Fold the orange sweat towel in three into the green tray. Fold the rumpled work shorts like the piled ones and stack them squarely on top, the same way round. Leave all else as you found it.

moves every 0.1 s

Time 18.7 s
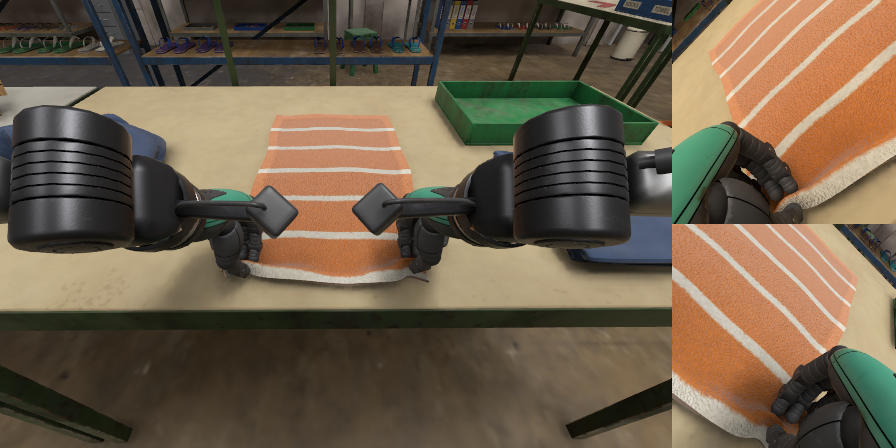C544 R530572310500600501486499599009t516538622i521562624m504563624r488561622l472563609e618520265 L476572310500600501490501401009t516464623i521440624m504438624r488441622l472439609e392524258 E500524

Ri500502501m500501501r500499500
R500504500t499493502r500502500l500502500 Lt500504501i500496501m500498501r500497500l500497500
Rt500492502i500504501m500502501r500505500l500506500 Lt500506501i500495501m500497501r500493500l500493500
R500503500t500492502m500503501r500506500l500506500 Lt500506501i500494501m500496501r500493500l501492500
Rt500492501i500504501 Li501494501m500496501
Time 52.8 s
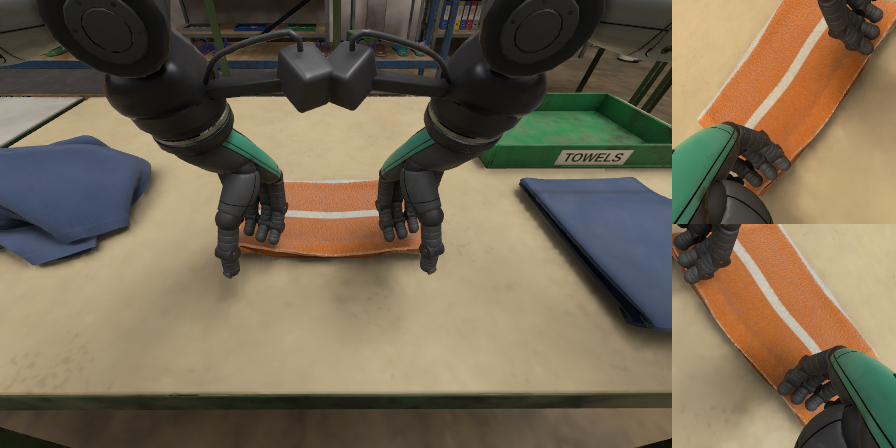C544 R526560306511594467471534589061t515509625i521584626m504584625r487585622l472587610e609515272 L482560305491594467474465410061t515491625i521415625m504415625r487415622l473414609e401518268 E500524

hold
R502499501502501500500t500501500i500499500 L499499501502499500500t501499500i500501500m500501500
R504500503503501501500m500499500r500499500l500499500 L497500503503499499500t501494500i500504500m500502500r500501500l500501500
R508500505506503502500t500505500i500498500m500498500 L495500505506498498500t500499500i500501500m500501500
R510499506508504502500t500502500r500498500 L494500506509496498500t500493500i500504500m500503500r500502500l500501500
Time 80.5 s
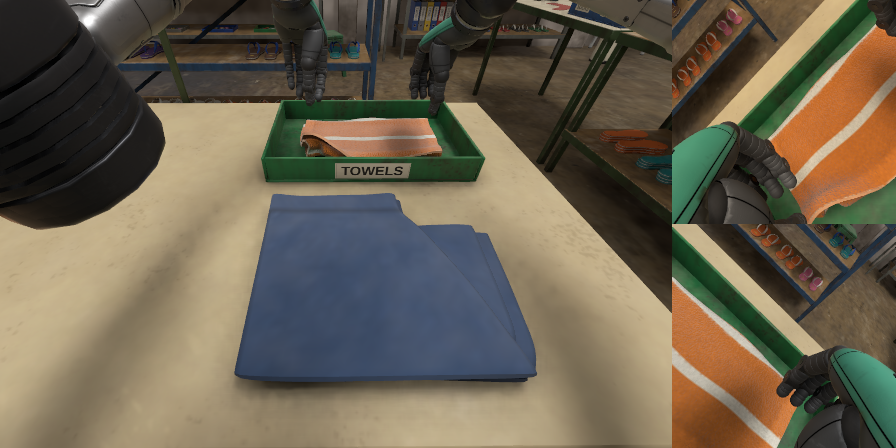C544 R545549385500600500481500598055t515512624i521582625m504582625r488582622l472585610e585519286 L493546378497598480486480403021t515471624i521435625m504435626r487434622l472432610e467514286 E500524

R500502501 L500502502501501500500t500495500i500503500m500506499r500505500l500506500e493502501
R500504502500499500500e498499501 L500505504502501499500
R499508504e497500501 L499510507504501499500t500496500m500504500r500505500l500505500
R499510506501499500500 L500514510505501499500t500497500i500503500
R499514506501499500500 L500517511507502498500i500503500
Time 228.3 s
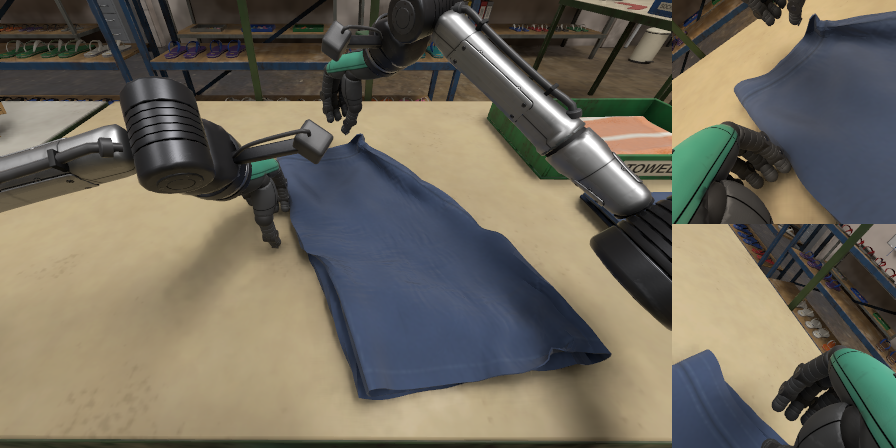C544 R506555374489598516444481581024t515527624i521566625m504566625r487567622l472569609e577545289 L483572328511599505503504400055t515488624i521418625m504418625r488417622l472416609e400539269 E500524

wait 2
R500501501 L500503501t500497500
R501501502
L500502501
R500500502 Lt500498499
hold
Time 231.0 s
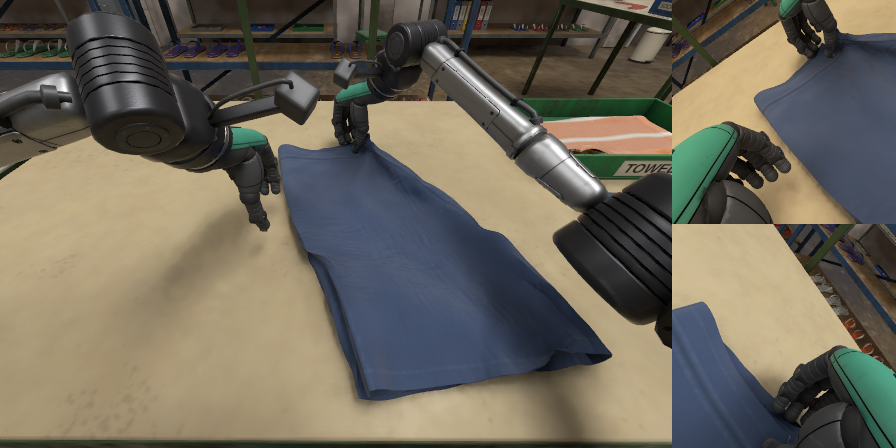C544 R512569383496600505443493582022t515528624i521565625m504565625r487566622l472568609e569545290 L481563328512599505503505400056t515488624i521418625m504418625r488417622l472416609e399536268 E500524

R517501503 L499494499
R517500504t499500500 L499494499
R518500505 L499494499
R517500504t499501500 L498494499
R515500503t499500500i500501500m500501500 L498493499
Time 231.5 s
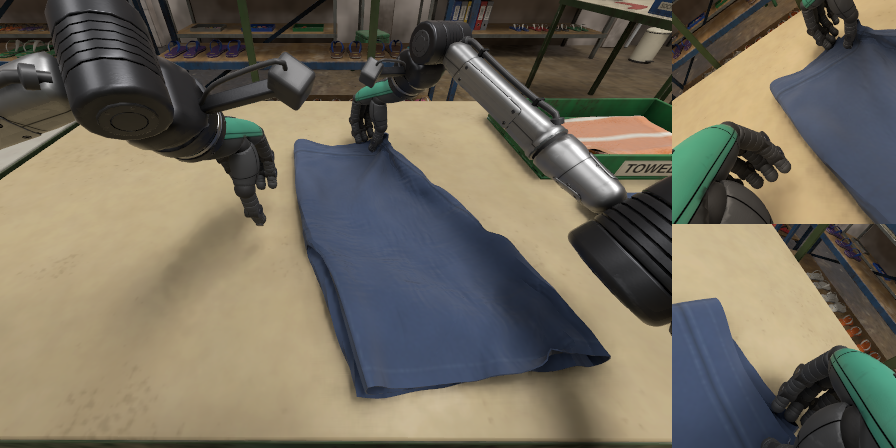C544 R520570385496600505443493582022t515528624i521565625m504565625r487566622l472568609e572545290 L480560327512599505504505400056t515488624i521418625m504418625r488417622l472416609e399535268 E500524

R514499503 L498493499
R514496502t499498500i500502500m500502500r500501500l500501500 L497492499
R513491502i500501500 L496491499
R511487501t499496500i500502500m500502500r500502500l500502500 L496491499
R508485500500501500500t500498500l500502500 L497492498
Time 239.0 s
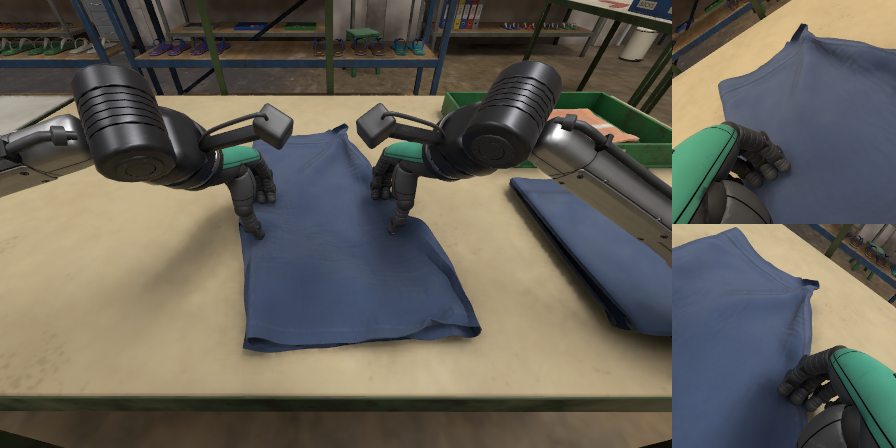C544 R524570333484599502483495598057t515511624i521583625m504583625r487584622l472586609e606559271 L477570330516599506501505400057t515489624i521417625m504417625r488416622l472415609e395539264 E500524

R499502500 L500503500
R499503500 L500504500
R499503499 L501504500
R499504499t501500500 L501504500
Lt500501501
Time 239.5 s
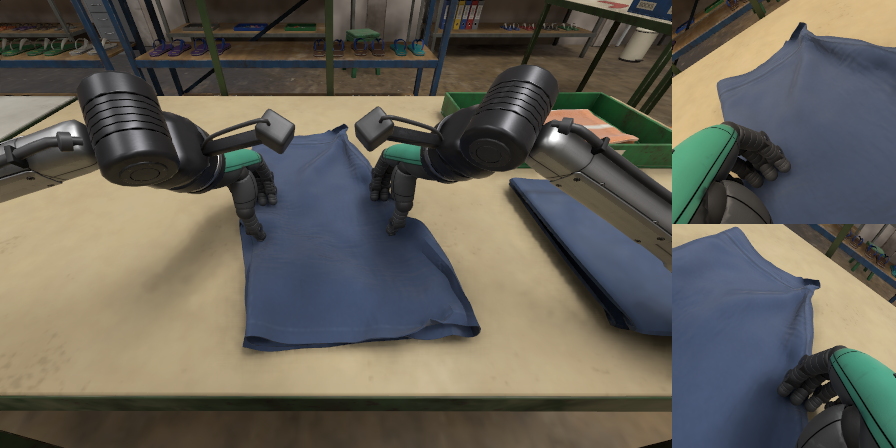C544 R523571333484599503483495598057t514511624i521583625m504583625r487584622l472586609e605559272 L478571331516599506501506400057t515489624i521417625m504417625r488416622l472415609e395540264 E500524

Lm500500501
Rt502499501
L500504500
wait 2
Rt501502500i500498500m500499500r500495500l500496500 Lt500499500i500501500m500501500r500504500l500503500
Rt501510499i500494500m500497500r500493500l500493500 Lt501490499i500506500m500504499r500506500l500506500
Rt501518497i500490499m500495499 Lt501481497i500510499m500506499r500506500
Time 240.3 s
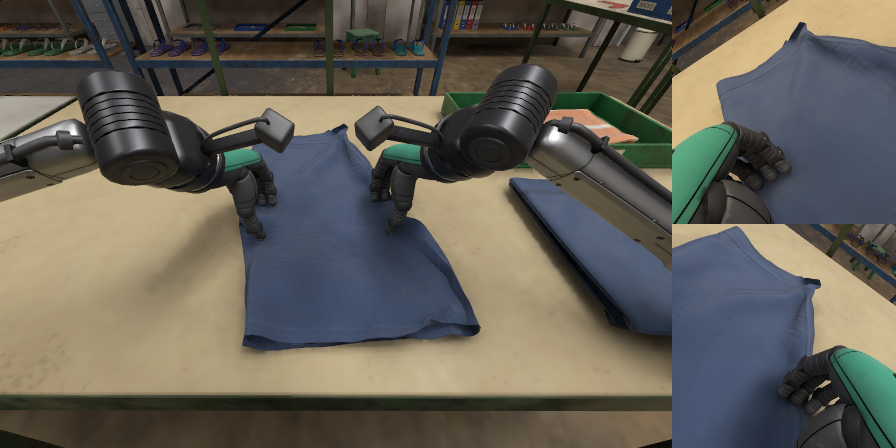C544 R523571333484599502483495598051t516515624i521579625m504582625r487579622l472581609e605559272 L478571330516599506501505400050t516485624i521420625m504419625r488420622l472419609e395540264 E500524

R500504501500500500500t501519497i500490499m500494499r500496500l500496500 Lt501479497i500511499m500507499r500505500l500504500
R500503501t500512498i500493499m500493499r500495500l500495500 Li500509499m500507499r500506500l500505500
Rt500503500i500497500m500494500r500494500l500494500 Lt500496500i500505500m500507500r500508500l500507500
R500503500t499498501r500494500l500494500 L501503500t499502501m500506500r500508500l500507500
Rt499497502i500500501m500496501r500495500l500496500 L501504500t499503501r500507500l501506500
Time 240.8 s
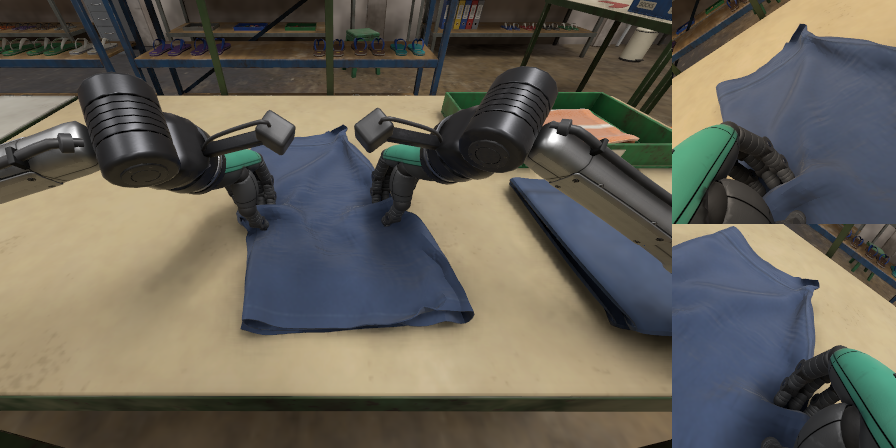C544 R523571333484599503483494598031t516528623i521570624m504576624r487571622l472573609e605559271 L478571331515599506501506400026t516470623i521431625m504427624r488429622l472428609e395540264 E500524

R500504500t499496501l500497500 Lt499503501m500503500r500506500l501505500
Rr500497500l500498500 Lt499504501
Rr500499500 Li500499501m500501501r500503500l500501500
Rt499495501i500503500m499500500r500503500l500503500 Lt499506501i500496501m500498501r500498500l500496500
Rt499492501i500505500m500502500r500508500l500508500 L500505499t499510501i500493501m500495501r500492500l500491500
Rt499491501i500506500m500503500r500509500l501509500 Lt500511501i500493500m500494501r500491500l500489500
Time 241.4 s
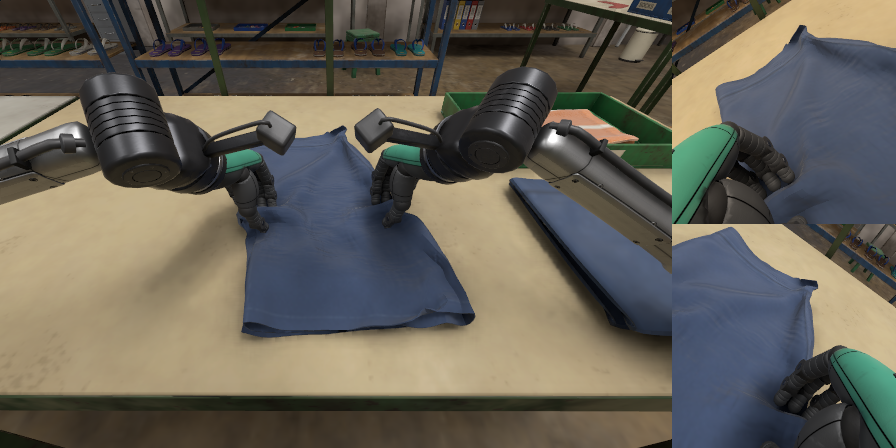C544 R523571333484599503483494598035t516524624i521573625m504575625r487572622l472574609e605559272 L478571331515599506501506400032t515475624i521427626m504428625r488430622l473427609e396540264 E500524

Rt499491501 Lt500510501m500494501r500491500
Rt499491501m500502501 L500504500t499509501m500495501r500493500
Rt499492501m500502501 Lt499508501
Rt499492500 Lt499508500m499497500
R500504500t499501500m500501500r500496500l500496500 Lt499504500i500502500m499500500r500501500l500502500
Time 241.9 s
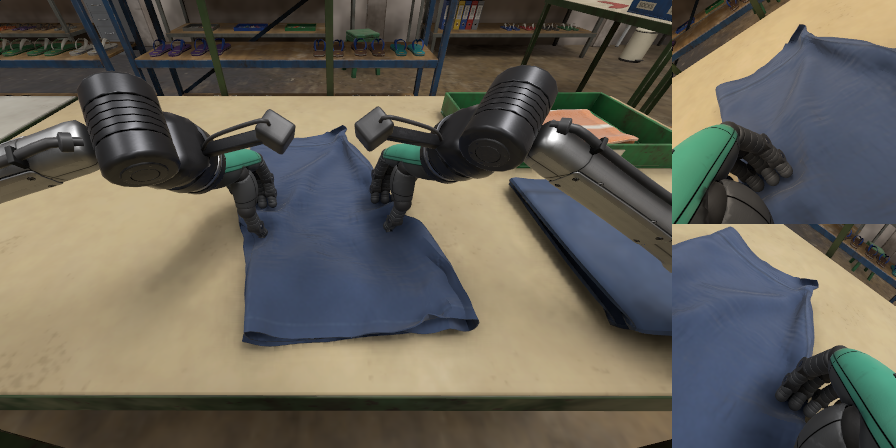C544 R523571333484599502483495598045t516517624i521577625m504577625r487578622l473580609e605559272 L478571331516599506501506400046t516483625i521423625m504422625r488420622l473420609e395540264 E500524

Rt500508499i500497500m500499500r500494500l500494500 Lt499497500r500504500l500504500
Rt500515498i500493499m500497499 Lt500488499i500505500m500503500r500507500l500506500
Rt501522495i500490498m500494499 Lt501479496i500509498m500505499
Rt501524494i500488498m500492499r500498500 Lt502471492i500513497m501508498r500505500
R500504500t501514496i500493499r500497500l500498500 Li500511498m500508499r500505500l500503500
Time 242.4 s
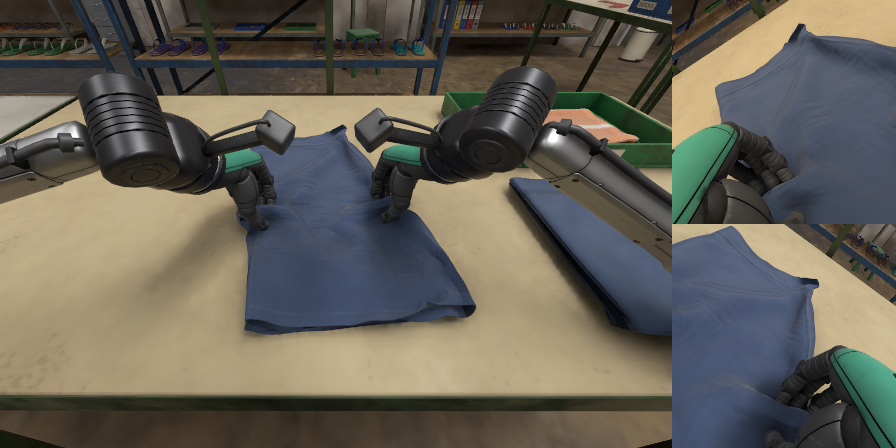C544 R523571333484599503483495598019t516537621i521567624m504573624r487572622l473574609e605559271 L478571330516599506501506400020t516465621i521433624m504426624r488427622l473426609e395540264 E500524

Rt500503500i500497500m500495500r500496500l500496500 Lt500493499i500504500r500505500l500504500
Rt499496502i500499500r500495500l500495500 L500504500t499504503m500503501r500506500l500505500
R500504500t499494503i500500501m500497501l500496500 Lt499507503i500500501r500506500l500505500
Rt499494502i500501501r500497500l500497500 Lt499506503m500502501r500505500l500504500
Rt500495502 L501505499t499505502i500499501
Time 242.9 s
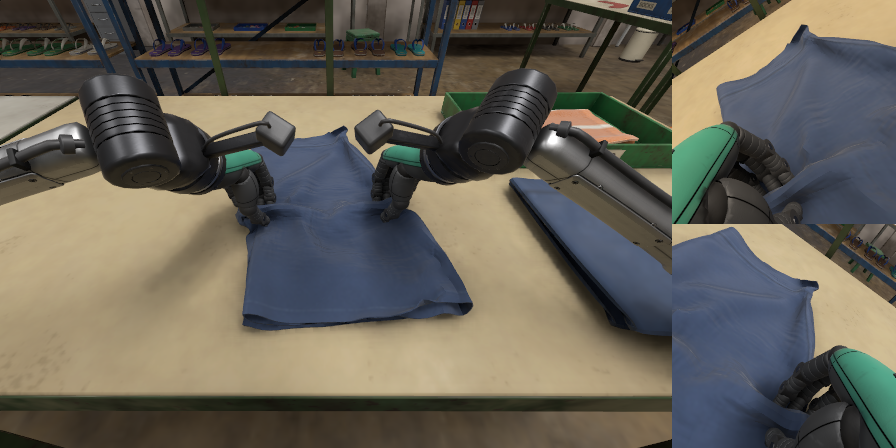C544 R523571333484599503483494598018t516535622i521566625m504570624r487566622l473568609e606559271 L478571331515599507501506400015t516464622i521435625m504431624r488433622l472433609e395540264 E500524

R499505499t499493502i500503501m500500501r500502500l500501500 Lt499507502i500497501m500500501r500499500l500498500
Rt499490502i500504501m500501501r500505500l500505500 Lt499511502i500495501m500497501r500496500l500494500
Rt499489501i500504500m500502501r500506500l500506500 L500505499t499512501i500494500r500494500l500493500
R500505500t499489501i500503500 Lt499511501m500497501
Rt499490501m499502501 Lt499510501m500497501r500496500
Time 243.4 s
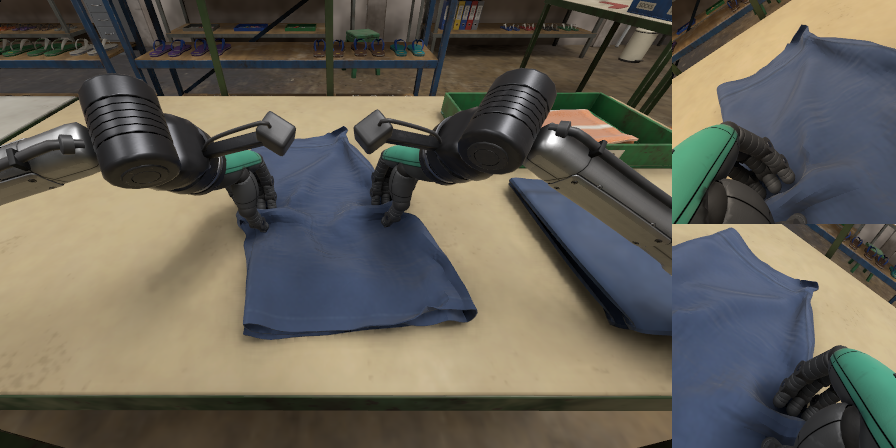C544 R523571333484599503483494598028t516527623i521571625m504570625r487571622l473573609e605560272 L478571331516599506501506400028t516473623i521429625m504430625r488430621l472427609e395540264 E500524

Rt499491501 Lt499509501r500497500
R500504500t499492501 L500505501t499508501r500497500
Rt500500501i500499500m500501501r500496500l500496500 Lt499501500i500501500m500499500r500503500l500504500
Rt500511499i500494499m500498500r500494500l500494500 L500504500t500490498i500505499m500502499r500506500l500506500
Rt501521495i499490498m500495499l500495500 Lt501480496i500510498m500505499
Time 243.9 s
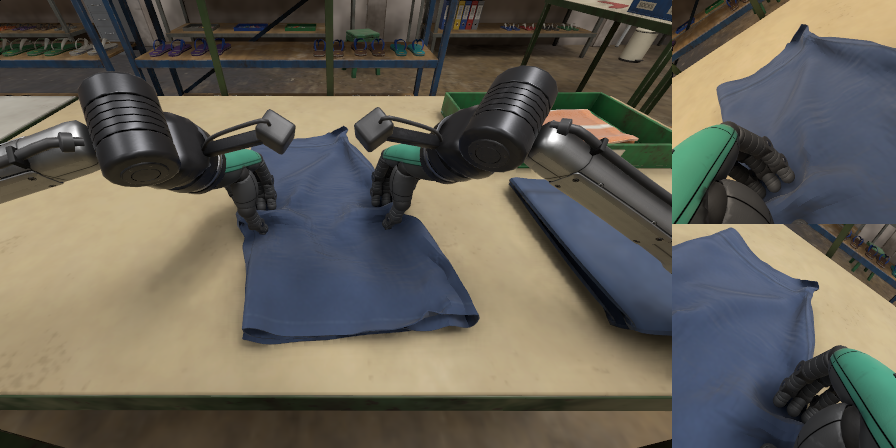C544 R523571333484599503483495598030t516525624i521569625m504571625r487568622l473570609e605559272 L478571331516599506501506400031t516475623i521430625m504429625r488430621l472430609e395540264 E500524

Rt502524493i499488497m500493498l500497500 Lt502473492i500513496m500507498
Rt501518494i500490498m500493499r500497500l500497500 L500504501t502476491i499512496m500508498r500503500
Rt501508498i500494499r500497500l500497500 L500504500t501486495i499508498m500507499r500504500l500503500
R500504500t501509497i500492498m500494499r500497500l500497500 Lt500490496r500504500
Rt501508497r500497500l500497500 Lt500491497m500506499r500504500l500504500
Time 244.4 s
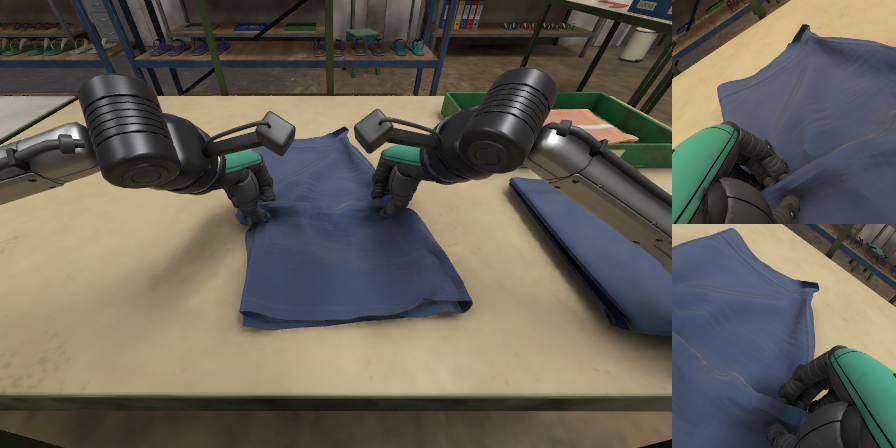C544 R523571333484599503483494598009t516540621i521563624m504566624r487563622l473565609e605559271 L478571331515599506501506400006t517457620i520438624m504434624r488435621l472434609e395540264 E500524

R500505500t501512495i500491497m500494499 L501505500t501487495i500510497m500508498r500504500
Rl500498500 Lt501488495r500504500l500503500
Rt502518492i499487496m501492498r500499500 Lt501484493i500513496m500509498r500504500
Rt502519492i499487496r500499500 Lt501483492r500504500
Ri499486496m501492498r500498500l500499500 Li500514496l501501500
Rt503519491i499486495m500492498l500498500 Lt502482491m501509497r500504500l500502500
Rt503520491i499485495m500491498r500497500 Lt502481491i499515495
Ri499484495l500498500 L500505499m501509497l500502500
R500504500t503521490 Lt501480491r501506498
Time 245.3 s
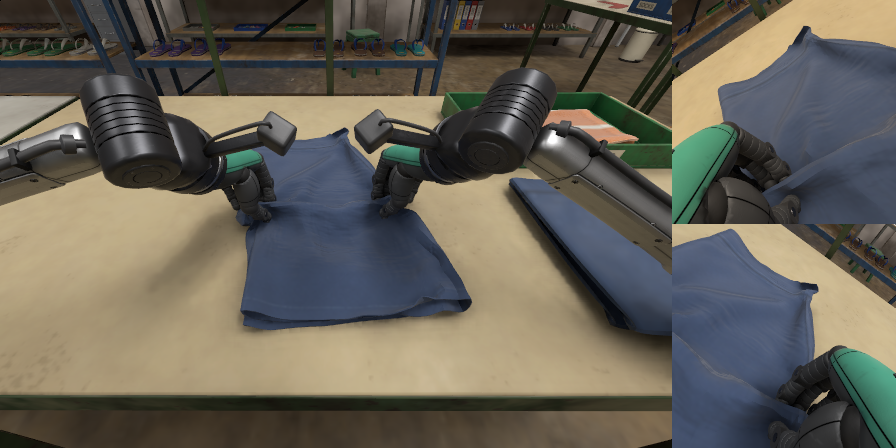C544 R523571333484599503483494598005t516542621i521561625m504562624r487559622l472560609e605559272 L478571331515599507501507400003t517457621i521439625m504438625r487440622l472440609e396540264 E500524

Ri499483494m500491497r500497499l500498500 Li500516494m500509497
Rt503522490 Lm500510497l500501500
R500505499 Lt501480490
Rm501491497l500499500 Ll500501500
Ri498482493r500497500 L500505500i498517494
Rt503523489
R500505500 Lt501479490l500501500
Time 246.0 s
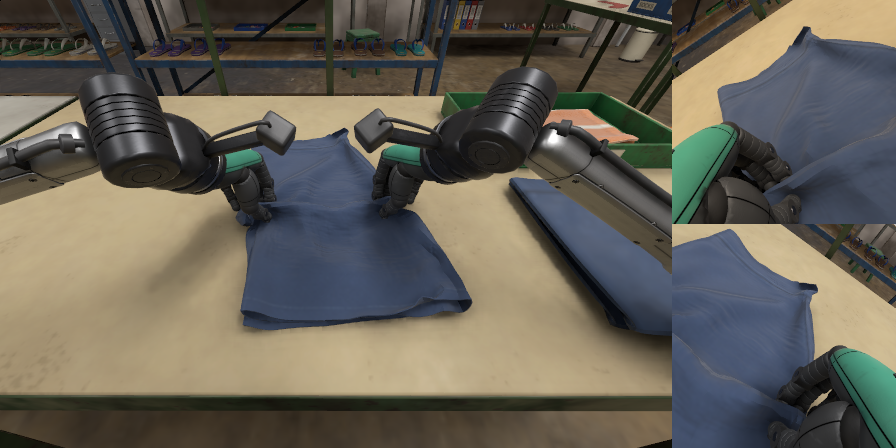C544 R523571333484599503483494598004t516542622i520562625m504561625r487557622l472558609e605559272 L478571331515599507501507400003t518457621i521439625m503439625r488443621l472442609e396540264 E500524

Lm501510497r500503499
Rm500491497l500499500 Li499517493m501510496
Lt501478489i499518493
Ll500501500
Rm501491497
R500504500 L500504499
R500503500 L500503499
R500500500 L500500500
R500496500 L500496500
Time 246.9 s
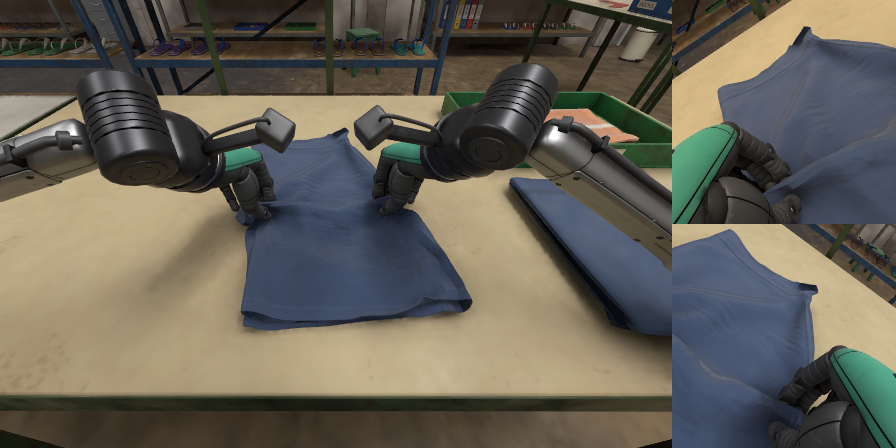C544 R523570333484599503483495598004t516542622i520562625m504560625r487557622l472557609e605559272 L478571330515599506501506400002t518457621i521439625m504439625r488443621l472444609e396540264 E500524

R500492500m501491496 L500492500499501499500m501510496r500503499
R500488500 L500488500
R500484499i501481493 L499484500
R501481499500501501500 L499481500r500503499
R501479500501501501500 L500479500501500500500
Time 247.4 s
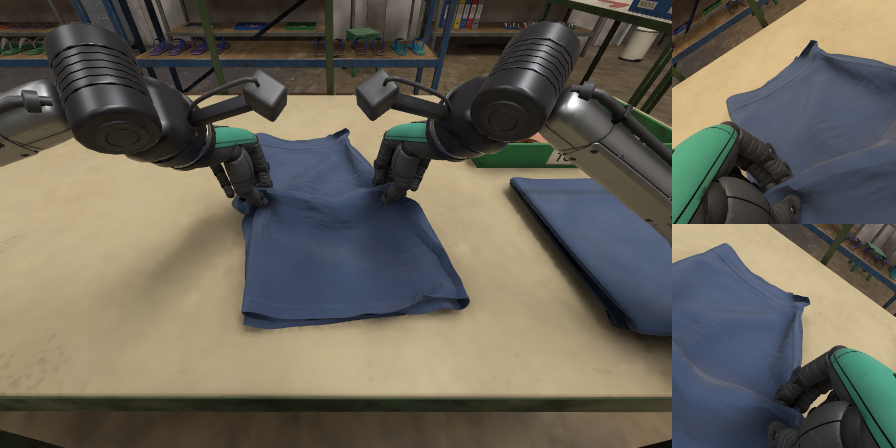C544 R523563333483599502484495599004t517542622i522561625m504560625r487556622l472557609e604557273 L478563330517598505500505400002t518457621i521439626m504440625r487445621l472444609e396538264 E500524

R501478500502501500500t502524488m500491496r501498499 L500478500501501500500
R500478499502501500500l500499500 L500477500502501500500
R500477499 L499477500502501500500
R500477499502501501500 L499478500502501500500e500490500
R500477499 L500477500502501500500
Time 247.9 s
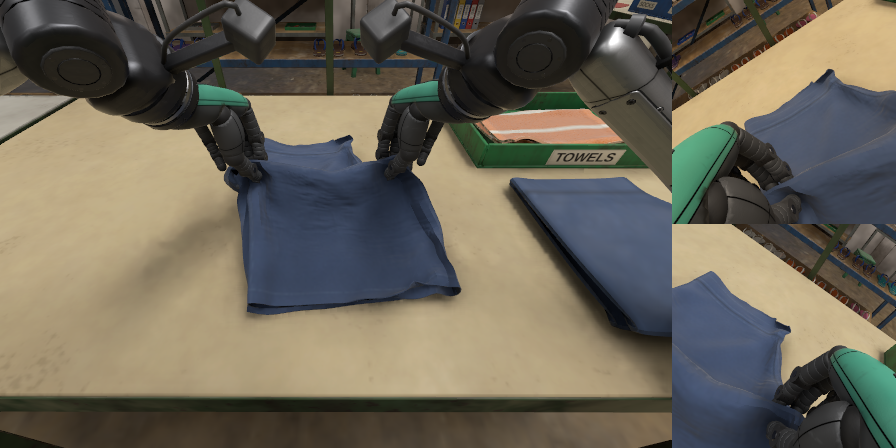C544 R523552333482598506485491599004t517542622i523561625m504560625r488556622l472556609e603553276 L477552331517598508499509400002t518457621i521439626m504440625r487446621l472444609e396534265 E500524

R501477499502502500500 L500477500502501500500m500509496
R501477499502502500500 L500477500
R500478499 L499478501502501499500
R500479499502501501500 L500479501
R501481499 L500481501502501500500
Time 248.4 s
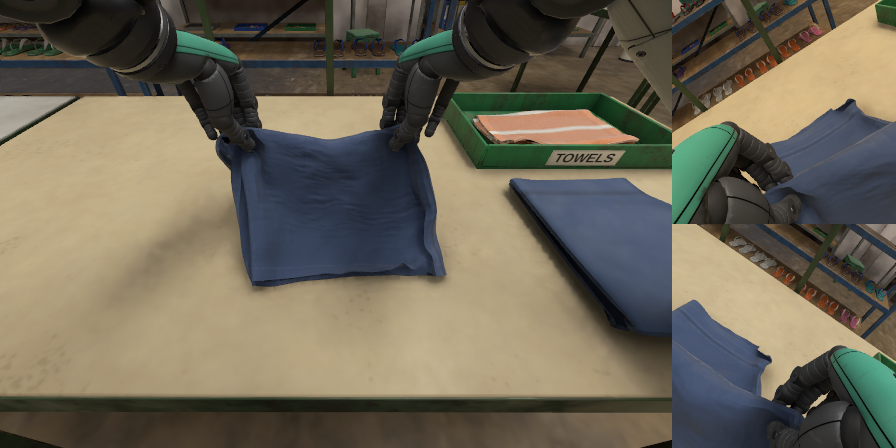C544 R524542332482598509487489599004t517542622i523561625m504560625r488556622l472556609e600548279 L477542331518598511497511401002t518457621i521439626m504441625r487446621l472444609e397531266 E500524

R501483499 L500482500
R500486499501500500500 L499485500501501500500
R500488499 L499489500
R500491499501501500500e501493501 L500492500501500500500
R500494500 L500493500501500500500
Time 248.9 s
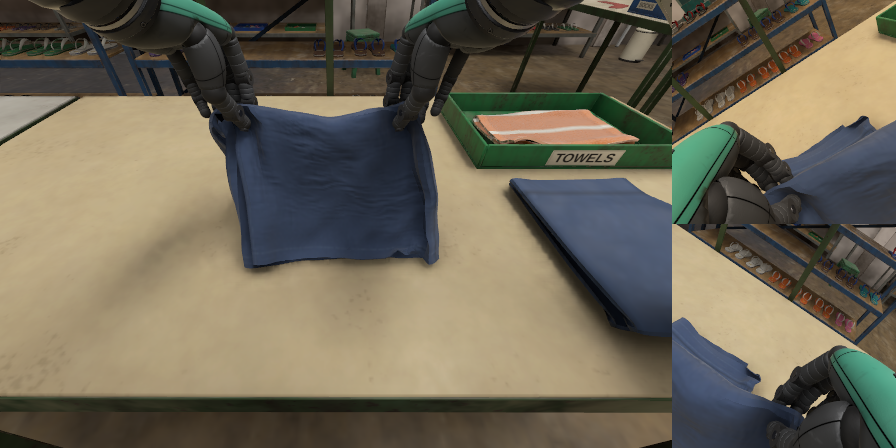C544 R524535332482598511489487598004t517542622i523561626m504560625r488556622l472556609e599544280 L477535331518598513496513401002t518456621i521439626m504440625r487446620l472444609e398528267 E500524

R501496500
L500498500
Lt501478489
hold
Li499519493
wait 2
Ll500501500
R500498499 L500498499m501510496
R500493498501500500500e498498499 L500493498e501497499
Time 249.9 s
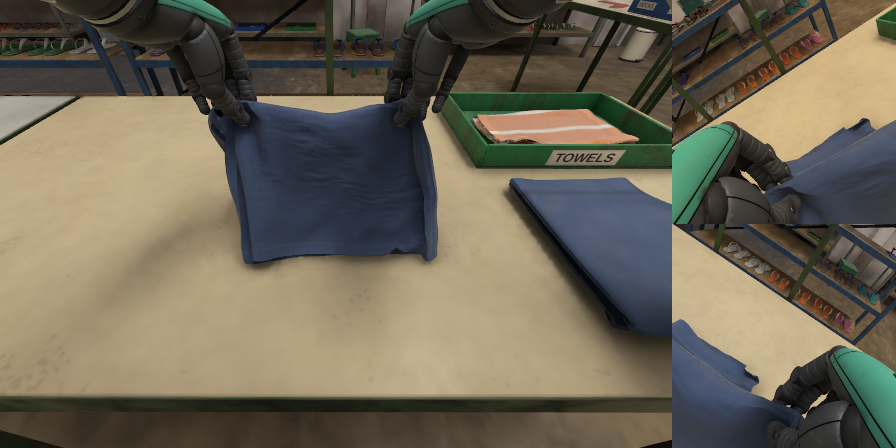C544 R524534332482598511489487598004t517542622i523561626m504560625r488556622l472556609e599543280 L477535332518598513496513401002t518456621i520439626m504441625r487446620l472444609e398528267 E500524

R499486498e495493497 L500486498501500500500t501477489e503495499
R500479497e494486494 L500478498e505491498
R500474497501500500500e494481492 L500474497501500500500e507487497
R500471498e493477492 L500470498i500520492e508483497
R500471499e493475492 L500471499t501477488e508481496
